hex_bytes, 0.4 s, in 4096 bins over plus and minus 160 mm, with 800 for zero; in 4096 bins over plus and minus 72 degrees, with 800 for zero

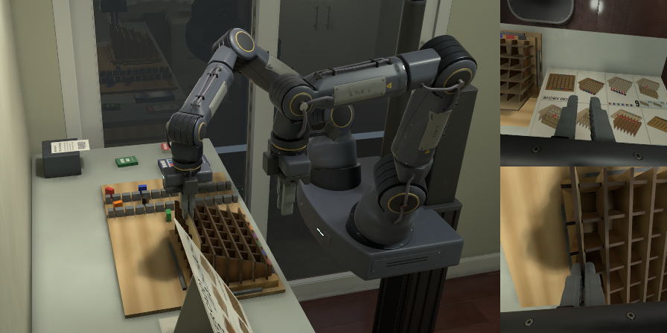R -120 834 1316, 0 100 0, 96 0 29, 3. L 90 642 1051, 0 100 0, 28 0 -96, 14. Base. Camera 987, 2 47 88, 100 -4 0

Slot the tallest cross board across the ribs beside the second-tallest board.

8047FA927800800800FFF800800800800800800DF7800800800
